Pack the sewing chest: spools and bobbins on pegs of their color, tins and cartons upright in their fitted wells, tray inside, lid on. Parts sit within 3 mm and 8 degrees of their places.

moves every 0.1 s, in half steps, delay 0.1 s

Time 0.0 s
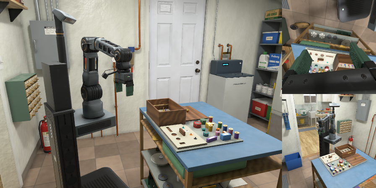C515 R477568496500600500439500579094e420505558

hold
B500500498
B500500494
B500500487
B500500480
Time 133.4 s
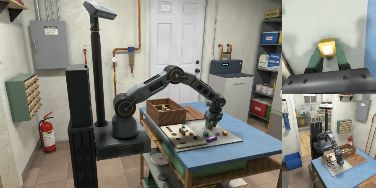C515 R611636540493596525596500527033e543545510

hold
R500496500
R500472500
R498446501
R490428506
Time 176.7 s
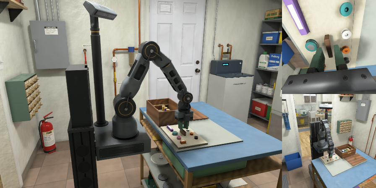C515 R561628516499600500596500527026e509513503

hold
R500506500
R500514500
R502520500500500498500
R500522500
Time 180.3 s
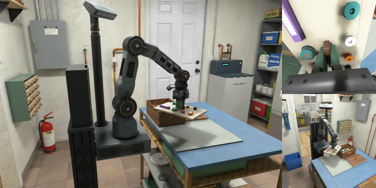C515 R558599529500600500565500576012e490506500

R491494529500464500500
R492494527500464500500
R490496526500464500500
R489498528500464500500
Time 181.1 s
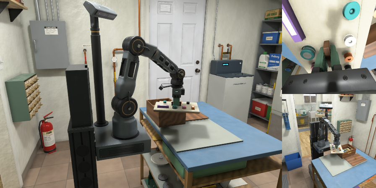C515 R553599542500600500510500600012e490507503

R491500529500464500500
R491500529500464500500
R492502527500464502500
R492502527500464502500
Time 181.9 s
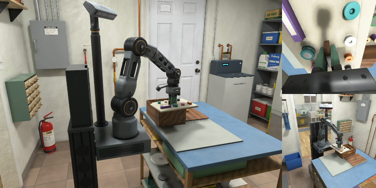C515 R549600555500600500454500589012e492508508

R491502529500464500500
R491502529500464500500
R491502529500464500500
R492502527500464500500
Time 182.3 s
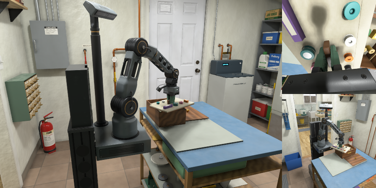C515 R548601561500600500434500575012e493508510

R490502526500464500500
R492502527500464500500
R491502529500464500500
R491502529500464500500
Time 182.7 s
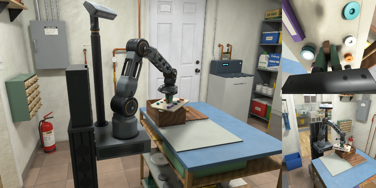C515 R545602568500600500413500550012e495510514

R492502527500464500500
R492502527500464500500
R492502527502464500500
R489502528500464500500
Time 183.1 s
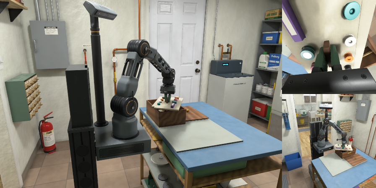C515 R544603573500600500404500527012e495510517

R489502528500464500500
R491502529500464500500
R492502527500464500500
R492502527500464500500
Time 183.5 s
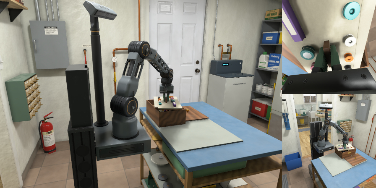C515 R541604580499600500400499495012e497512521

R492502527502468499500
R493504523502474499500
R495500513500486500500
R499498504
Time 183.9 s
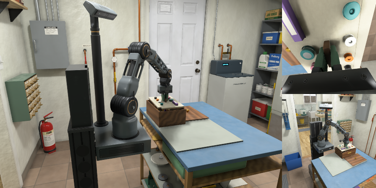C515 R540605585500600500403500475012e497514524

R500498500500500500500
R500498498
R500498500500498500500
R500502502500496500500
R499506504500494500500
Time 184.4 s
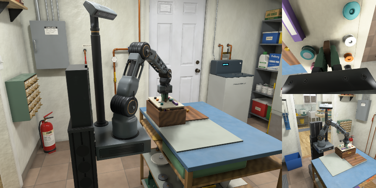C515 R540605585500600500403500474012e497514524

R500506502
R500502500
hold
hold
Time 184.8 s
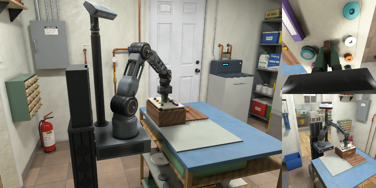C515 R540607586500600500404500472012e498514525

R499498498498498501500
R499496496495498505500
R499500498
R500504500
R500504502
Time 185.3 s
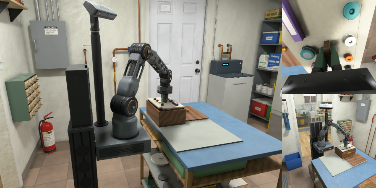C515 R539607585497600498404497471012e498515526

R499502504
R499502504502500500500
R500502500504500501500
R502500499
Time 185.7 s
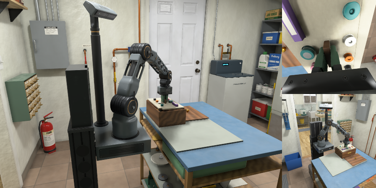C515 R539608586497600498404497472012e499515526

R504500499
R502502500501500496500
R500504500501500494500
hold
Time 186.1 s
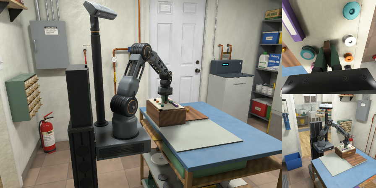C515 R540609586498600500404498472012e499515526

hold
hold
R500510498500500498500
R500522498
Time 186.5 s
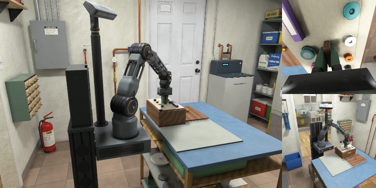C515 R540611586500600500404500471012e499515526

R498530500
R500532500
R500530500
R500524498
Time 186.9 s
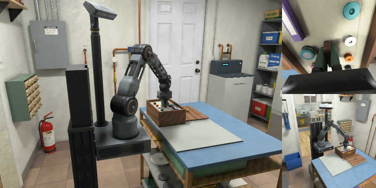C515 R540618586500600500404500471012e500517529

R499516498
R500510500500500500510
R500504500
hold
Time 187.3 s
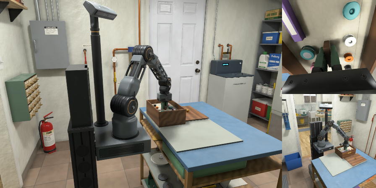C515 R540620585500600500404500472012e501518530

hold
hold
hold
R500494500
R500472500
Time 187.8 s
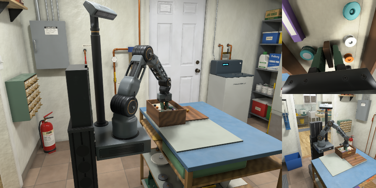C515 R540621585500600500404500471022e501518530

R502446500
R508436502
R519440507500502500516
R548458522500506500500
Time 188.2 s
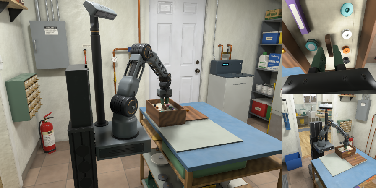C515 R540611586500600500404500471022e499515527

R577480533500508500500
R592502538500508502500
R595512541500510500500
R595518541500510498500
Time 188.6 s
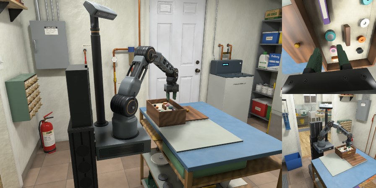C515 R555605592500600500403500476038e506521531

R595522541500510500500
R596528539502510500500
R592536538502510499500
R573548532500508498500
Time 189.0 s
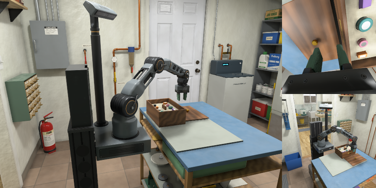C515 R576610601499600500401499484038e520538541

R552558523500506498500
R528564513
R509562506
R500544502
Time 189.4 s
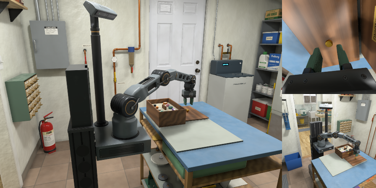C515 R588624605500600500401500488038e529558547

R500526500
R500514500
R500508500
hold
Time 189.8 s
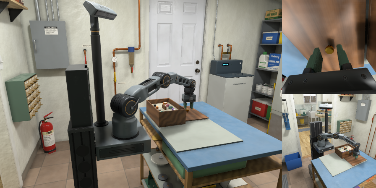C515 R588629606500600501401500488038e530559547

hold
R500508502500502502500
R500514502
R500518500
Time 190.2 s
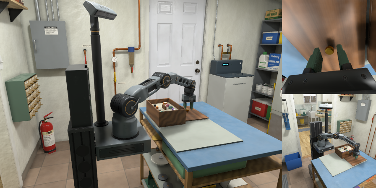C515 R588630606500600500401500489038e530560547

R498518500
R500520500
R500518500
R500512500
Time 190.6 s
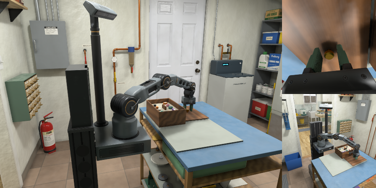C515 R588635606499600500401499489038e530563548

R500506500
hold
R500502500
R500500500500500500462
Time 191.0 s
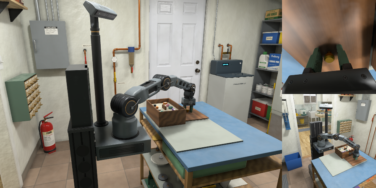C515 R588636606499600500401499489038e530563548

hold
hold
hold
hold
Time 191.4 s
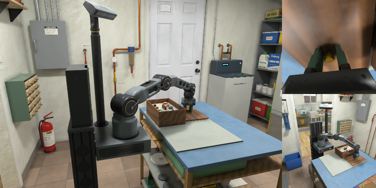C515 R588636606499600500401499489025e530563548

hold
R500486500
R500460500
R500434500
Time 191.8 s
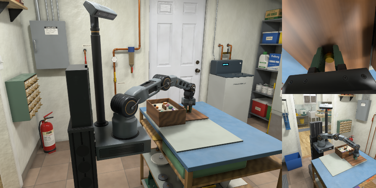C515 R588636606499600500401499489023e530563548

R500418500
R500416500
R499416498
R489420493
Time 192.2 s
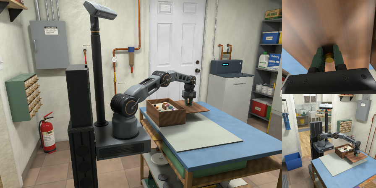C515 R588617606499600500401499489023e529555546

R474426488
R457438482
R444452474
R436470468
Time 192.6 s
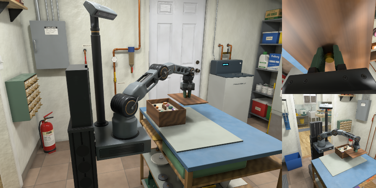C515 R581603603500600500401500489023e521539541

R430482465
R428490466
R428496466
R428500466500498502500
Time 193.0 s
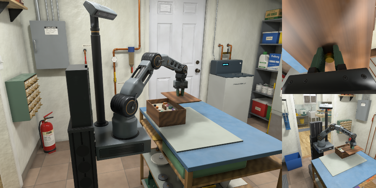C515 R568600597500600501401500489023e513527535

R428502466
R430502465
R430502465
R437508471
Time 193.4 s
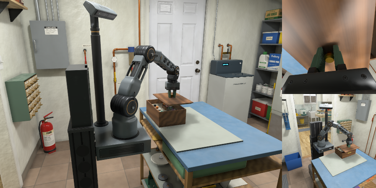C515 R550601588499600500401499488023e501515526

R452516478
R472520487
R489518495
R498514500
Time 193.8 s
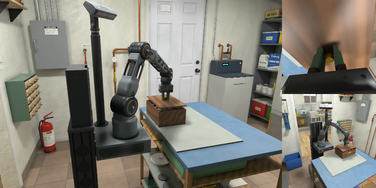C515 R541605584499600500401499488023e497513524

R500506500
R500500498
hold
hold
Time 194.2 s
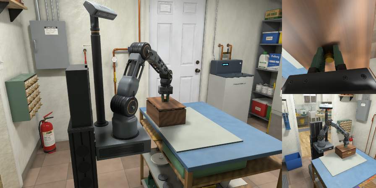C515 R541607584499600500401499488023e498514524

hold
R500494500498498501500
R500494500495498503500
R500498500496500501500
R500502500
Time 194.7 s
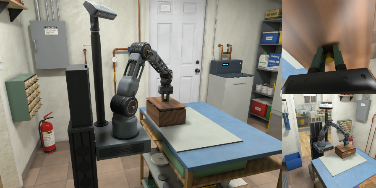C515 R541607584498600498401497487023e498514525

R498502501
R499502504502500500500
R500502502503500503500
hold
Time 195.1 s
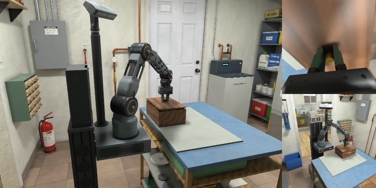C515 R541608585498600498401498488023e499515526

R502500499502500500500
R504500499500500498500
R502504499501500496500
R500508500501500494500
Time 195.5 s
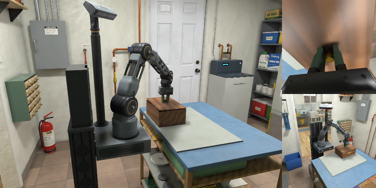C515 R541608584497600499401497488023e499515526

R498504500503498497500
hold
R500498498
hold
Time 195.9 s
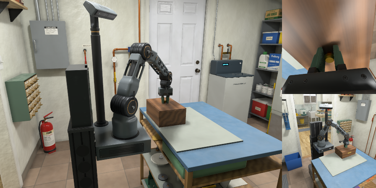C515 R541610584500600500401500488023e499515525

hold
hold
R500500500500500498511
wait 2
R500500500500500500500
